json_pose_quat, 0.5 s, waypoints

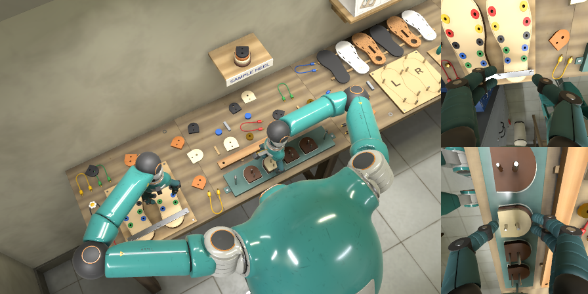R 341 -100 42, 4 2 -100, 100 0 4, 55, tips 0 -36 146, 12 36 147, -12 36 147. L 374 303 143, 0 0 -100, -18 -98 0, 59, tips 0 39 146, 12 -37 147, -12 -38 147. Base. Camera -219 316 1475, 44 -17 -88, -47 -88 -6
{"right": {"position": [0.341, -0.100, 0.042], "rotation": [0.008, 0.706, 0.708, 0.021], "gripper": 0.055, "thumb": [0.000, -0.036, 0.146], "index": [0.012, 0.036, 0.147], "middle": [-0.012, 0.036, 0.147]}, "left": {"position": [0.374, 0.303, 0.143], "rotation": [0.000, 0.996, -0.089, 0.000], "gripper": 0.059, "thumb": [0.000, 0.039, 0.146], "index": [0.012, -0.037, 0.147], "middle": [-0.012, -0.038, 0.147]}, "base": [0.000, 0.000, 0.000]}

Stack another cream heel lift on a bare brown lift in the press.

{"right": {"position": [0.368, -0.072, 0.088], "rotation": [0.004, 0.795, 0.607, 0.019], "gripper": 0.063, "thumb": [0.000, -0.040, 0.146], "index": [0.012, 0.039, 0.147], "middle": [-0.012, 0.040, 0.147]}, "left": {"thumb": [0.000, 0.038, 0.145], "middle": [-0.012, -0.037, 0.147]}}
